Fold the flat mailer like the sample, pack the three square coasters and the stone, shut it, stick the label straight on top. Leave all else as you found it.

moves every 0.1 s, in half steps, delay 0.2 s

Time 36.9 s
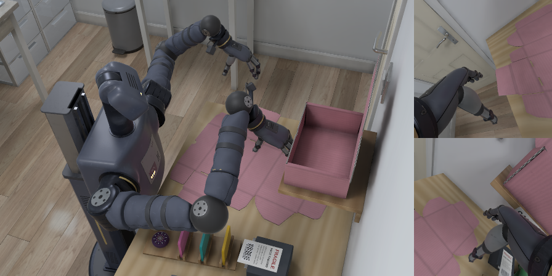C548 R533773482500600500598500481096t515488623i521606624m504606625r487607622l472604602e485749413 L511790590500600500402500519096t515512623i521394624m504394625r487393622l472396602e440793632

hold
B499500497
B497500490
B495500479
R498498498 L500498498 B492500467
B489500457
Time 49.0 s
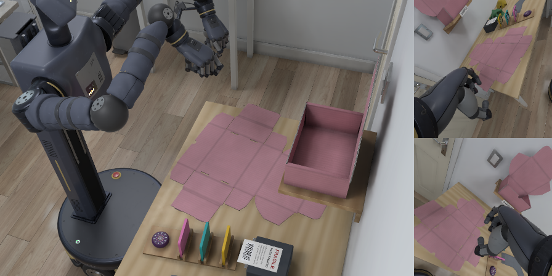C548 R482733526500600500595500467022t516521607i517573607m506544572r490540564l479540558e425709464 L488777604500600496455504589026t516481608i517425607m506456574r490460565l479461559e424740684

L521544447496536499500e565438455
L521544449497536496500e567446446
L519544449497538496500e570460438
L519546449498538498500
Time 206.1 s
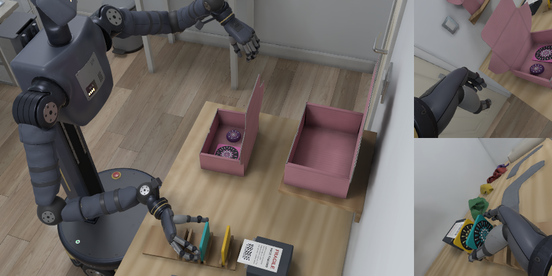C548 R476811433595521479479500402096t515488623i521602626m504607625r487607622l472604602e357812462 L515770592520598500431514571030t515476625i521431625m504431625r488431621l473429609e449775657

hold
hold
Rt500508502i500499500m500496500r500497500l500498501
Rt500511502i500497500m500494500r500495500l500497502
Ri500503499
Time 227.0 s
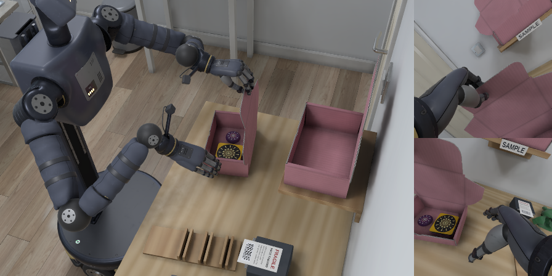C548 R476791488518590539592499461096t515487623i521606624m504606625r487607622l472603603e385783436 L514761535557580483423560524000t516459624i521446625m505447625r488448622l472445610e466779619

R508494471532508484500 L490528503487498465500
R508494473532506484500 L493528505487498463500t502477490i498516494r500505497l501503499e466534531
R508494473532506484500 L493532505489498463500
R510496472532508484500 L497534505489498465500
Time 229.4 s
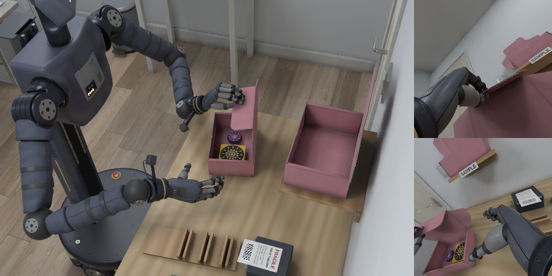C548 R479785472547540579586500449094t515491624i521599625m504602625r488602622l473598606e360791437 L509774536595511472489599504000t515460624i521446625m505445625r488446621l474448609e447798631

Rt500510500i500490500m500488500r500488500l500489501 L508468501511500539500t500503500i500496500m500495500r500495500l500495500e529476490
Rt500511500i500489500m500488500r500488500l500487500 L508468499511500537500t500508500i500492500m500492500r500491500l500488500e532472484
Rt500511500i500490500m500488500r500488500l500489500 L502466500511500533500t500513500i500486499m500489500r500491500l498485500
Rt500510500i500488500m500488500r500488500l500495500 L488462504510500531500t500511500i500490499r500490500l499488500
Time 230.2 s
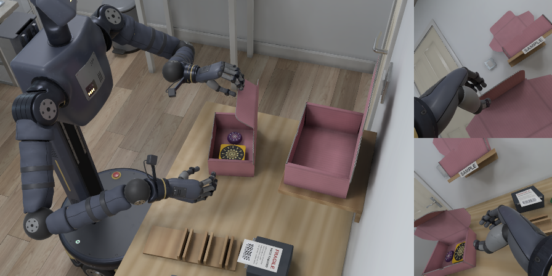C548 R480785472547540579586500449039t515518625i521571626m504572625r488572622l473574609e360791437 L504760538578558477444581517029t515474624i521430625m504431625r487431621l472430609e457790626

Rt500502500i500499500m500499500 L505506580483516523500e467480615
Rt501512498i500495499m500497499 L514516589479518523500e446470640
Rt500500501i500503501m500500501 L516518591477520523500
R502500500 L516518591475520524500
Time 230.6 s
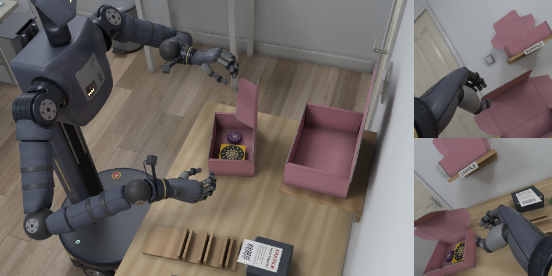C548 R480785472546540579586500449029t515525624i521567625m504569625r488570622l473572609e360791436 L501758551566566464434574516029t515475624i521431625m504431625r487430621l472428609e454786639

R518496498m500501500 L516518589475520524500
R538492497 L518520586477520523500
R546490498 L524520573477516525500
R548488497 L528522557477512527500
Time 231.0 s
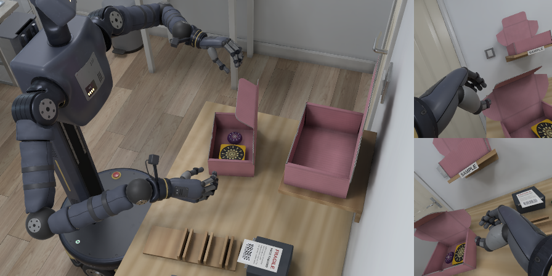C548 R482784472547540579586500449029t515525625i521569625m504569625r488570622l473572609e362791437 L503762570547568444424564514029t515475624i521431625m504431625r487430621l472428609e437773670

R546490500 L533524538478508529500
R545492502 L538526525480506529500
R544494508 L543526520480502531500
R542496514 L543528518480502531500
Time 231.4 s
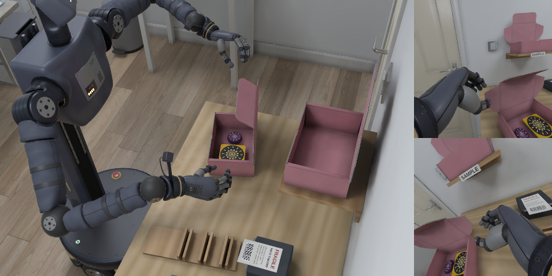C548 R492782472546540579586500449030t515525625i521569626m504569625r488570622l473572609e372791439 L509767580528565429414549511029t515475624i521431625m504431625r487430621l472428609e427754682

R541498521 L541528517480502531500
R537498523 L541528517480500531500
R524500515 L541528517478500531500
L541528517478502533500
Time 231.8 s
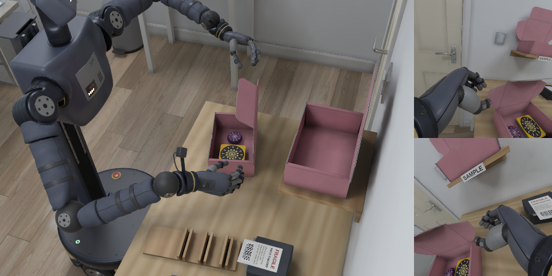C548 R501781476546540579586500449030t515525625i521569626m504569625r488570622l473572609e382792442 L517772584513558420405530506029t515475624i521431625m504431625r487430621l472428609e430752681

L540528515480502533500
L540528509480502529500
L546526482485500520500
L550520453492500513500
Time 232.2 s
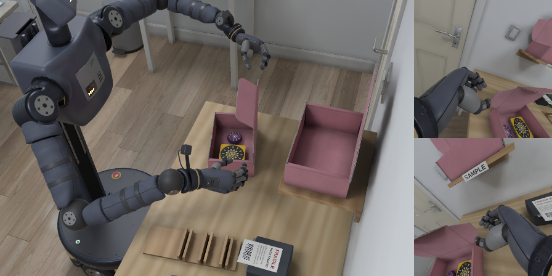C548 R503781477546540579586500449030t515525625i521569626m504569625r488570622l473572609e385792444 L526778587500546411400508504029t515475624i521431625m504431625r487430621l472428609e435759677

R500500500 L535510457
hold
hold
L498498502
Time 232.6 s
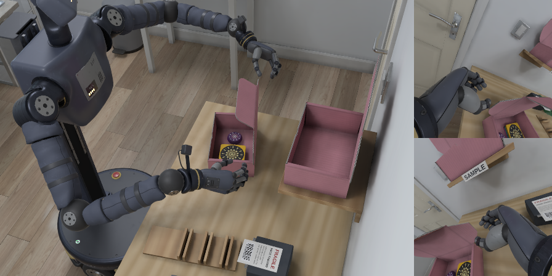C548 R504781477547540579586500449030t515525625i521569626m504569625r488570622l473572609e385792444 L534781580496541409400499505029t515475624i521431625m504431625r487430621l472428609e443768667

L500500500
hold
R499500496 L500500498
R497500496
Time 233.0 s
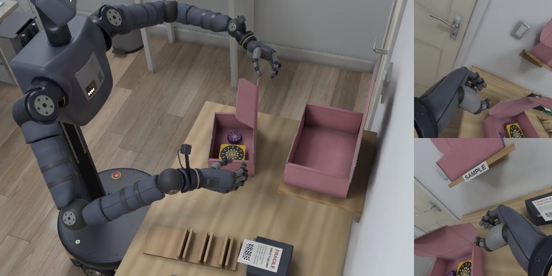C548 R503781477547540579586500449030t515525625i521569626m504569625r488570622l473572609e385792444 L534781580496541409400500504029t515475624i521431625m504431625r487430621l472428609e443768667

hold
hold
hold
R522500497500490500500 L486500504500490500500
R544500494500482500500 L471500510500480500500
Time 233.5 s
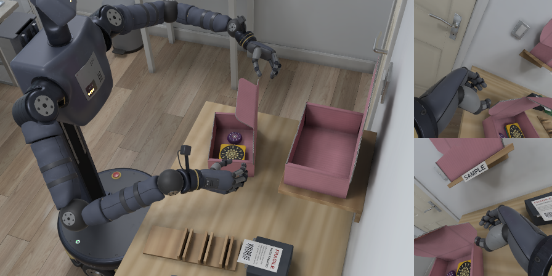C548 R503781477547540579586500449030t515525625i521569626m504569625r488570622l473572609e385792444 L534781580496541409400500504029t515475624i521431625m504431625r487430621l472428609e443768667

R552498493500478500500 L465500513500478500500
R548500496500480500500 L467500511500482500500
R534498495500486500500 L477498507498486500500
R516498498
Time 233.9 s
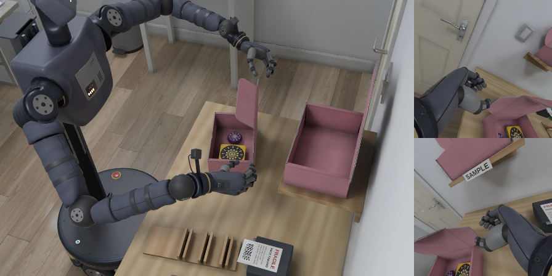C548 R510781476538540583591500459030t515525625i521569626m504569625r488570622l473572609e393788445 L530781582506541409400500493029t515475624i521431625m504431625r487430621l472428609e439761673

hold
hold
hold
hold
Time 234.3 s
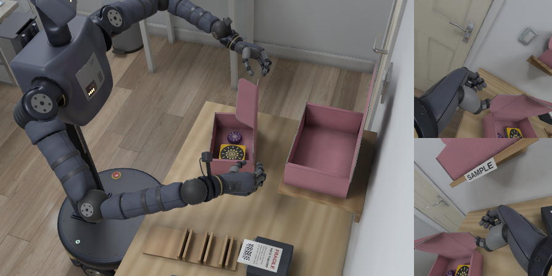C548 R514781475532540586594500465030t515525625i521569626m504569625r488570622l473572609e399786447 L527781583512540409401500487029t515475624i521431625m504431625r487430621l472428609e436759676

L498500500
R498500502
hold
hold
R498498500
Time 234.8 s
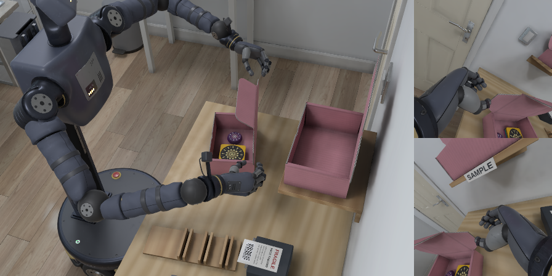C548 R514781476533540586593500464030t515525625i521569626m504569625r488570622l473572609e399786447 L527781583512541409401500487029t515475624i521431625m504431625r487430621l472428609e436759676

hold
R501500506t500505500i500495500m500497501r500496500l500496500 L499500496t500497500i500503500m500504500r500504500l500504500
R504500532t500506500m500496501r500495500l500495500 L496500468t500496500i500504500r500505500l500505500
R509500563t500506500i500494500m500495500r500495500l500495500 L491500437i500504500m500504500r500505500l500505500
R511500577t500505500i500494500m500494500r500495500l500495500 L489500421t500497500i500504500m500504500r500505500l500505500
R510500573t500505500i500494500m500494500r500495500l500495500e514504514 L492500426t500497500i500504500m499504500r500505500l500505500
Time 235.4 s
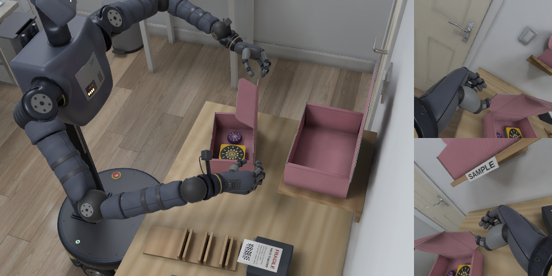C548 R514781478533540586593500464023t515528625i521566626m504567626r488567622l473569609e399787448 L526781580512541409401500487025t515473624i521433625m504434625r487433621l472431609e437761675

R504500546t500505500i500494500m500495500r500495500l500495500e509500509 L494500454i500504500m499504500r500505500l500505500
R500498516t500505500i500494500m500494500r500495500l500495500 L498498484t500497500i500505500m500505500r500505500l500505500
Rt499505500i500494500m500494500r500494500l500495500 L498498498t500497500i500505500m500505500r500505500l500505500
Rt499505500i500494500m500494500r500494500l500495500 Lt500497500i500505500m500505500r500505500l500505500
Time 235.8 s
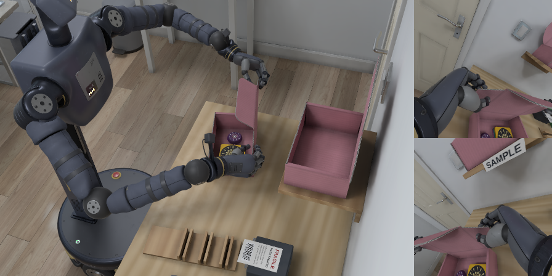C548 R516781492532540585593500464010t516534625i521559626m504560626r488561622l472563609e402788451 L525781566512541409401500487017t515470624i521438625m504438625r487439622l472438609e442772666

Rt500505500i500495500m500494500r500497500l500499500 Lt499497500i500505500m500505500r500505500l500505500
Rt501506498i499497499m500498499r500498499l501499500 L498500500500498500500t499497500i500505500m500505500r500506500
R490502503498514500500t502515493i499493496m500497497r500496498l501499500 L492502497500488500500t500496500i500505500m500505500l500499500
R481504507498528500500t503524489i499490494m500495496 L483502494500478500500t501500500i500502500m501500500r500502499l500501500e486542486
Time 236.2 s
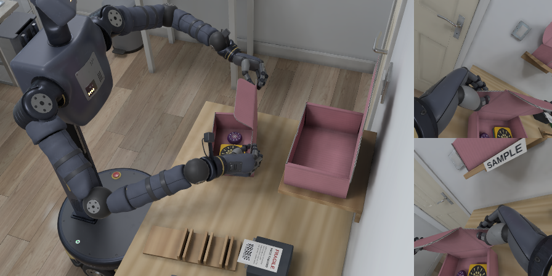C548 R516781493533540586593500464001t515537625i521553626m504554626r487556622l472558609e401788451 L525781566512541409401500487007t515466624i521444625m504444625r487445622l472443609e442772666

R473502508500536500500t503525489i499489494l500498499 L479500495500470500500t501492497i500504498m500501499r501503499e485552478
R475502507502536500500t502524490i499488495m500494497r501496499 L481500493500468500500t502483494i499507496m500503498r501504498l501501500
R479502509502536500500t502523490 L486500490500470500500t503477491i499510495m500505497l501502499
R482502513500538500500 L488502489500470500500r501505498l501503499
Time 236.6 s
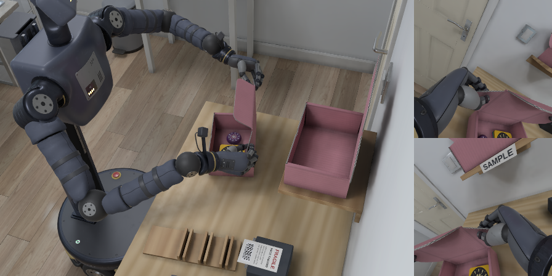C548 R513781493546541579586499450000t515540624i521552625m504554625r487556622l472558609e397792451 L522781566524541412404500473002t515465624i521449625m504447625r487447622l472444610e439779664

R482502515502538502500i498487494 L488502489498470502500i500510496m501505497
R482502515502536502500 L488502487498470502500t502479492l501502499
R482504515502536500500 L490502483498472500500m500505498
R484504516500538500500e501532568 L490502483498472500500
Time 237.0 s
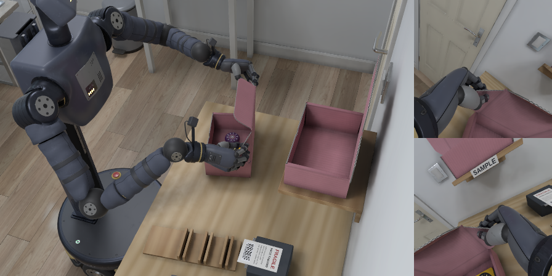C548 R509781495566541563570499428000t515541624i521553626m503554625r487555622l472557609e393802461 L520781564543541420412501453000t515463623i521450624m504448624r487447622l472445609e438791655

R485504520500538502500e508520557 L489502481498472500500l500501500
R487504522502536502500e514510545 L489502479500474502500
R487506524502536502500e519504536 L491502475500476502500
R487504526500536502500e525498533 L492502473498476500500
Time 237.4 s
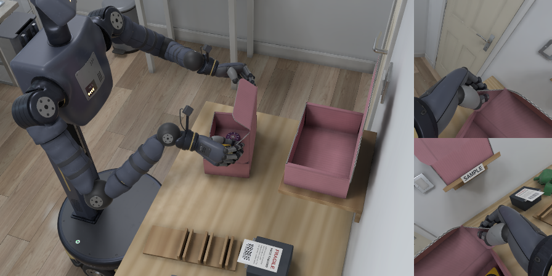C548 R506781496580541543548499412000t515541624i519553625m503554625r488555622l472557609e393808474 L519781562559540430423501436000t515462623i522450624m504448625r488447622l472445609e438799643

R486506534500534500500e529496534 L489502467498482500500
R483508541500530500500t502521491i500485493r500497499e528494530 L485504464500488500500e507512451
R474516544502522500500e515494510 L474514469500498500500i498512494e495510480
R461528542502512498500e494502499 L463526481498508498500
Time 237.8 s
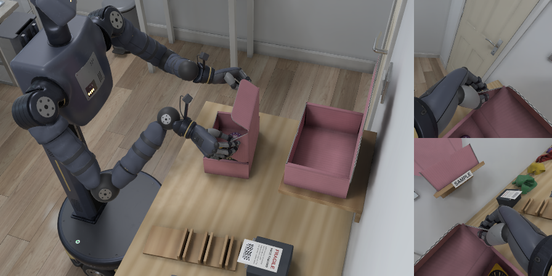C548 R503781500589540521523499403000t515541624i519554626m503554625r488554622l472556609e398809481 L517782558569541440435500424000t516461623i522449625m504448624r488449622l472446609e440804631

R452542535501502496500e465518497 L457538494495514497500i498512495
R451552529501496494500t501520492i503483494r500498499e445528493 L456548502493516493500
R456560520502492486500e431528481 L459558508488514487500
R464564515504488481500 L465560509484514486500
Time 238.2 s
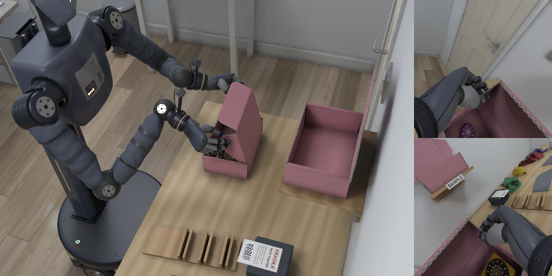C548 R495785506593536510511499401000t515541624i517556626m503555625r488552621l472556609e396809482 L511786556570538439434500425000t516461624i523447625m504448625r488451621l472446609e436806632

R480546513504488487500t499521491i499483493 L478544501
L491522495t501481492m501508496r500502499
L499510492500504502500
hold
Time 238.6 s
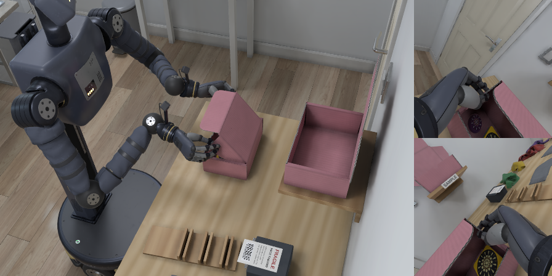C548 R487794508596525514515499401000t515540624i522555626m503555625r487551621l472556609e383814477 L504794558568525432429501429000t515462624i523446626m503447626r488450621l472446609e423808643

Li497515494
Lt501485494i497511495m501506497
L501506494t500495499i499504499m500502499r500501500
L501504496t500501500i501499500m500499500r500499500l500499500
L502502498t500502500i501498500m500498500r500497500l500497500
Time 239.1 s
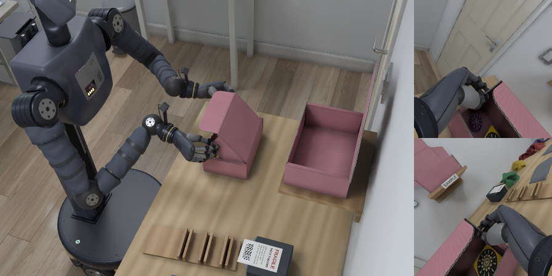C548 R487795508596524514515500401000t514540624i520555626m503555625r487551621l472556609e383814477 L503795558569525432429501429001t515462624i522446626m504447625r488450621l472446609e423808643

L498500502t500503500i501497500m500496500r500496500l500496500
L480494517t500504500i500496500m500495500r500495500l500495500
Ri499483493 L464490535t500512500i499487499m500487500r500484501l500490500e478482545
L476492564t500519500i498480498m500480499r500481501l499484501e478462574
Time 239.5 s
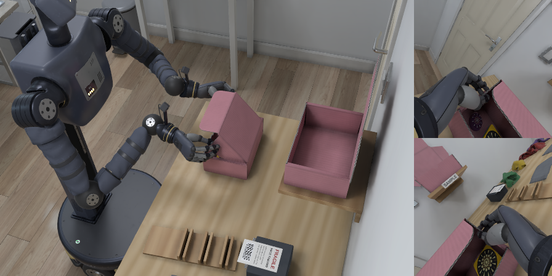C548 R487795509596524515515500401000t514540624i520555626m503555625r487551621l472556609e383814477 L503795558568526431429500430006t515465624i523443626m504444626r488448621l472443609e423808643

L501496585t500520500i498479499m500484499r500477500l500479501e482442591
Ri501482493m501494498r501498499 L521492580506504499500t500513500i499487500m500486500r500485500l501486500
L528484561514506498500r500490500l501490499
L533472532524510497500r500496500
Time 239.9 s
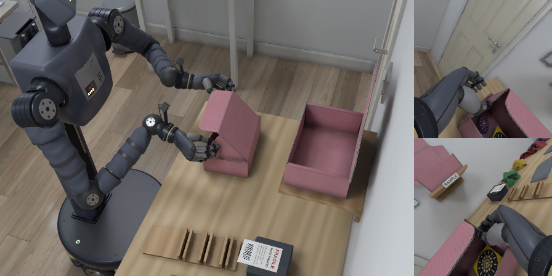C548 R487795509596524515516500401000t514540624i518555626m503554625r487551621l472556609e383814478 L499793571567526431428500431042t515482624i522424625m504426625r488428622l472426610e418800657

Ri496486494m501496498 L533466508532512496500m500499500
L534460497536514495500
L532460496536514495500
Rt498522490i498485493 L532460498536514495500e546450510
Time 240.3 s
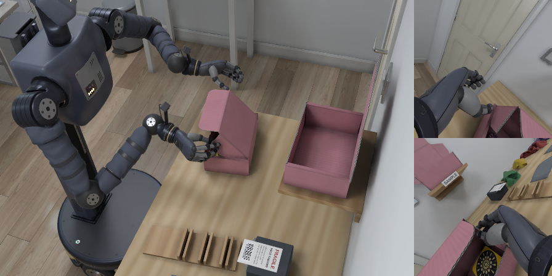C548 R487795510595525516516500401000t517539624i524553626m504553625r488551620l472556609e383814478 L505788579563536431423512437054t515488624i521419625m504419625r488418622l473417609e423788668

L532462496536514495500e543452506
L534462495536514495500e539456503
L532462496534514495500e534462499
L529462492533514493500e533468493
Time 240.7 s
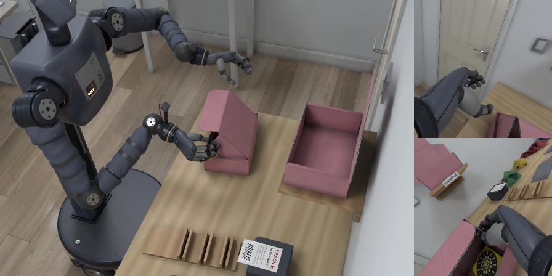C548 R487795510595525516517500401000t515540624i520554626m505553625r488551620l472556609e383814478 L512781578557552436418530451054t515488624i521419625m504419625r488418622l473417609e433778670

L522462483533514493500
L503468463534514495500
L482476444534512495500
L461480423532512496500
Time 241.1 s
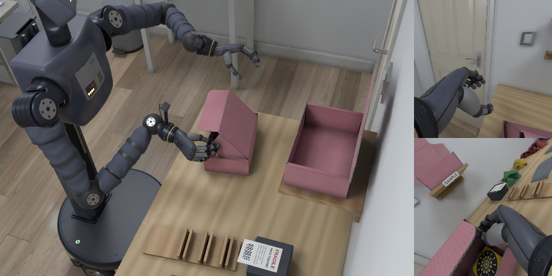C548 R487795510595525516517500401000t515540624i520554626m505553625r488551620l472556609e383814478 L518773577553564445416544469054t515488624i521419625m504419625r488418622l473417609e440771668

L447484408532512496500e561522417
L442486401532514496500e564516405
L442486401532512496500e565510396
L442486403530512496500
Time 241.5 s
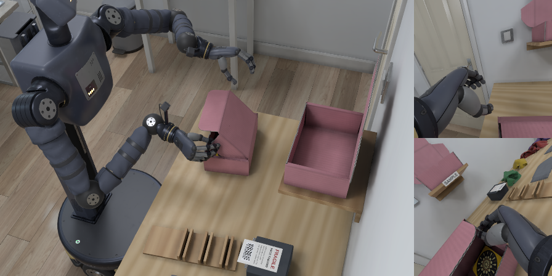C548 R487795510595525516517500401000t515540624i520554626m505553625r488551620l472556609e383814478 L511769562551575457415551488054t515488624i521419625m504419625r488418622l473417609e452774655

L442486403530512496500
L442486403532512496500
L443490405530512496500e536476378
L452508418526512496500e521482404
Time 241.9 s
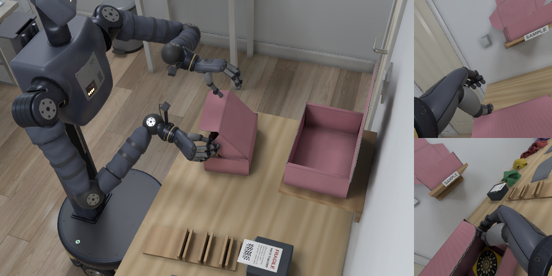C548 R487795510595525516517500401000t515540624i520553626m505553625r488551620l472556609e383814478 L499766542550582471416554508054t515488624i521419625m504419625r488418622l473417609e465775631

L465524438520508497500e507496430
Rm500497499 L482522468510504499500e499502466
L494510489
hold
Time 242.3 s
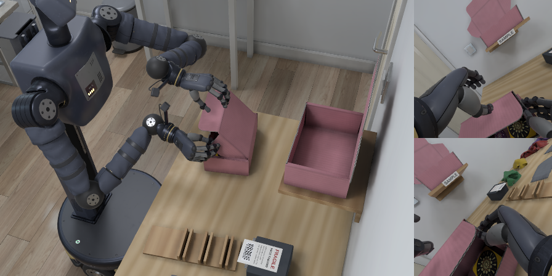C548 R487795510595525516517500401000t515540624i520553626m505553625r488551620l472556609e383814478 L489768525551585483419553525054t515488624i521419625m504419625r488418622l473417609e470772609

hold
Rt499516494i500488495m500498499 L497520506500488500500
R500502498t499506499i500496499m500499500r500499500 L491538509500476500500
Rt500499500i500501500m500501500r500501500l500501500 L493530505500482500500
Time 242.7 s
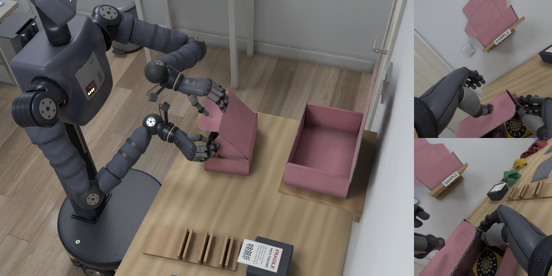C548 R487795510595525516517500401000t515540624i520554626m504553625r488551620l472556609e383814477 L488769524551585484419553526054t515488624i521419625m504419625r488418622l473417609e470772608

R494500499t500498500i499502500m500502500r500502500l500502500
R473494498t500498499i499503500m500504500r500504500l500504500
R452490488t500497499i499504500m500505500r500505500l500505500
R448492457t500489499i500512500m500512500r500509500l499511501e453498454 Lt499500500
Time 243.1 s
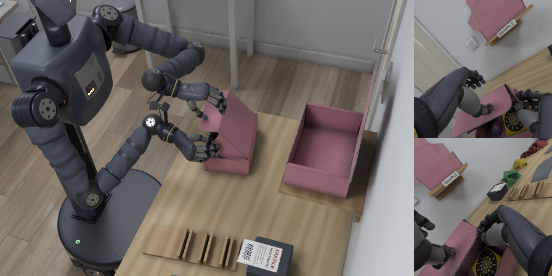C548 R487795509595525516517500401003t515537625i521555626m504554625r488552620l472557609e382814477 L487774525552585490417553517054t515488624i521419625m504419625r488418622l473417609e468775605

R458496425t500489499r500510501l500509501e450486430
R483500418498494502500t500493500r500511501l500507500e457474421
R510504428497486505500e469464421
R541510448493476507500e494458426 Lt500501501
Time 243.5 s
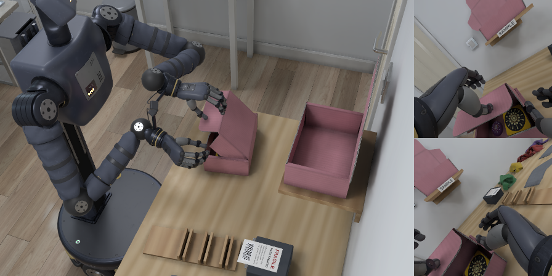C548 R477794501595526516517500401023t515528624i520565626m504565625r488561620l472567609e374813468 L487774525552585490417553517054t515487624i521419625m504419625r488418622l473417609e468776605

R564516463491468507500t500501500e515454433 L500502502
R575518470489466510500e526450442
R577516471489466510500e533446447
R577516473491464511500
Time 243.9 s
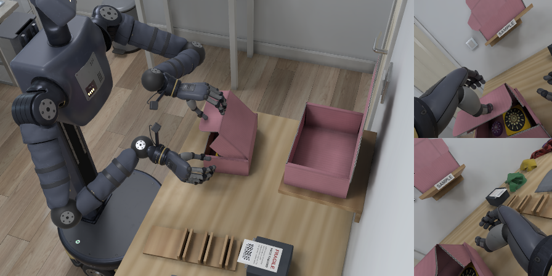C548 R484796490590531530533497406027t515526624i520568626m504567625r488568621l472570609e372805453 L487774525552585490417553517054t515487625i521419625m504419625r488418622l473417609e468776605

R577516473491464511500i501500499
R577516473489464510500 Lt500501499
R576516478489464510500
R573516486489464512500e569420470
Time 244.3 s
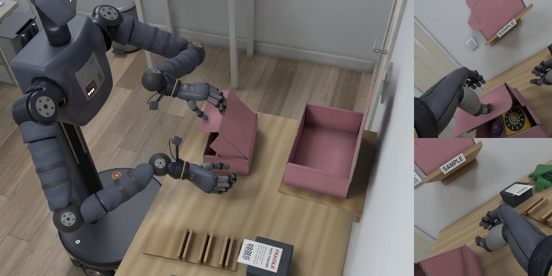C548 R500800484577539550556494417027t515526624i520567626m504567625r488568621l472570609e380794443 L487774525552585490417553517054t515487625i521419625m504419625r488418622l473417609e468776605

R569518501489464512500e578410479
R563518520489464510500e586406492
R557518537491466509500e590402508
R545516536491472509500e585406519
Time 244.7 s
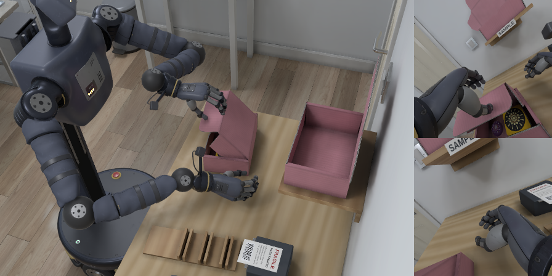C548 R515804482559548565576493435027t515526624i521568625m504567625r488568621l472570609e394778438 L487774525552585490417553517054t515488624i521419625m504419625r488418622l473417609e468776605

R535512532491476507500
R530512530493480507500
R532512530493480505500
R535516536493478507500e582426586
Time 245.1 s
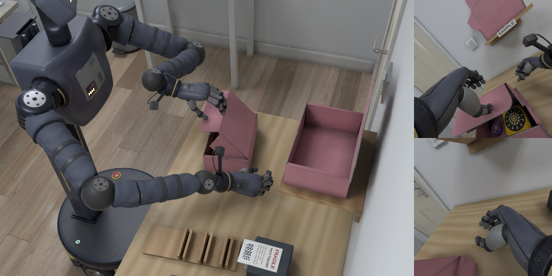C548 R524808490541555573589495454027t515526624i521568625m504567625r488568621l472570609e411758441 L487774525552585490417553517054t515488624i521419625m504419625r488418622l473417609e468776605

R534516544491476507500e571458593 Lt500501501
R524518561491476507500e554490584
R516520573493478507500e535512568
R507524578495482507500e523522553
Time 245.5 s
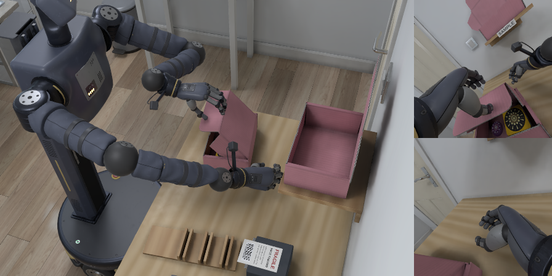C548 R531810498526560576595497470027t515526624i521568625m504567625r488568621l472570609e428743458 L487774525552585490417553517054t515488624i521419625m504419625r488418622l473417609e468776605

R500522575497488505500e515520538
R490518562498494502500e504512516
R484516545e500512498 Lt500500499
R487508524
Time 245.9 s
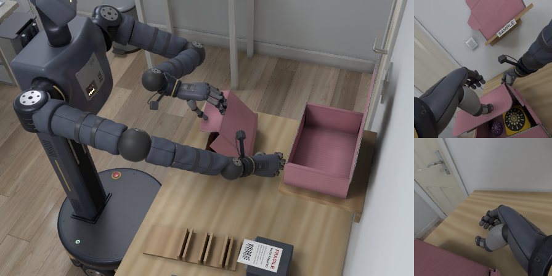C548 R532815514513564576599500483027t515526624i521568625m504567625r488568621l472570609e434746470 L487774525552585490417553517055t515488625i521419625m504419625r488418622l473417609e468776605

hold
hold
hold
L502522498
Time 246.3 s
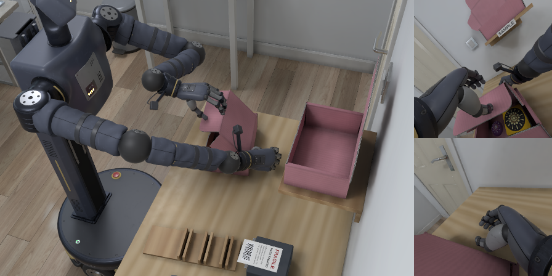C548 R530817520513564576599500484027t515526624i521568625m504567625r488568621l472570609e434747470 L487774525552585490417553517054t515488624i521419625m504419625r488418622l473417609e468776605

L508544497
L514556496e490518517
L518554496t500501501e492516517
L518552496e490516515
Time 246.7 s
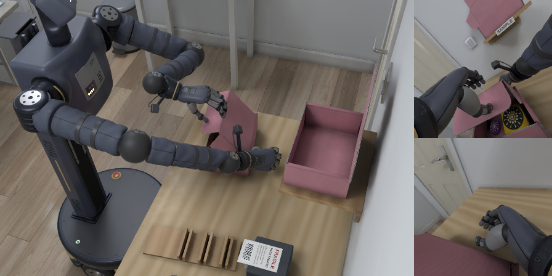C548 R530817520513564576599500484027t515526624i521568625m504567625r488568621l472570609e434747469 L487779525552585490417553517053t515487624i521419625m504419625r488418622l473417609e467778606

L516550498t500501501e490516514
L506554499
L496554503
L488552504
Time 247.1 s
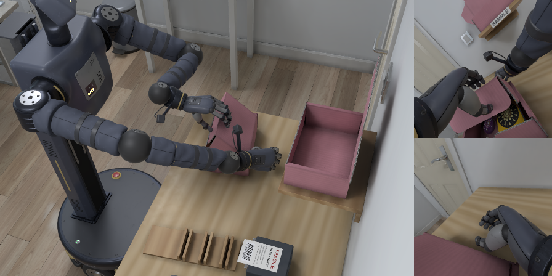C548 R530817520513564576599500484027t515526624i521568625m504567625r488568621l472570609e434747469 L490789524552585490417553517055t515488625i521419625m504419625r488418622l473417609e465781609

L486546504t501496499i499503500m500501500r500506500l500505500
Rt500500501 L490532501t501492499i499505500m500503500
Lm500503500r500501500
Lt500491500r500501500
